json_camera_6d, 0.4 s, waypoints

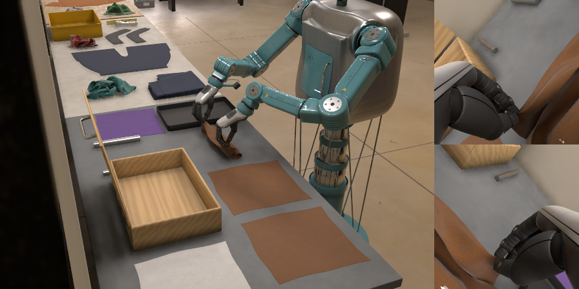R -52 -102 1858, -1 88 48, -84 25 -48, 0, tips 16 44 122, 22 57 125, 5 56 124. L 35 -6 1700, 0 88 48, 98 -10 19, 0, tips 15 -46 122, 21 -54 125, 4 -50 123. Base. Camera 1736, 0 -87 -48
{"right": {"position": [-0.052, -0.102, 1.858], "rotation": [0.536, 0.407, -0.740, -0.844, 0.245, -0.477], "gripper": 0.000, "thumb": [0.016, 0.044, 0.122], "index": [0.022, 0.057, 0.125], "middle": [0.005, 0.056, 0.124]}, "left": {"position": [0.035, -0.006, 1.700], "rotation": [-0.217, -0.472, 0.854, 0.976, -0.102, 0.192], "gripper": 0.000, "thumb": [0.015, -0.046, 0.122], "index": [0.021, -0.054, 0.125], "middle": [0.004, -0.050, 0.123]}, "base": [0.000, 0.000, 0.000]}

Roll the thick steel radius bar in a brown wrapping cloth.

{"right": {"position": [-0.032, -0.108, 1.866], "rotation": [0.537, 0.407, -0.739, -0.844, 0.248, -0.476], "gripper": 0.000, "thumb": [0.017, 0.056, 0.118], "index": [0.021, 0.047, 0.121], "middle": [0.004, 0.053, 0.123]}, "left": {"position": [0.053, -0.010, 1.707], "rotation": [-0.217, -0.473, 0.854, 0.976, -0.103, 0.191], "gripper": 0.000, "thumb": [0.019, -0.073, 0.107], "index": [0.019, -0.032, 0.114], "middle": [0.005, -0.044, 0.119]}, "base": [0.000, 0.000, 0.000]}
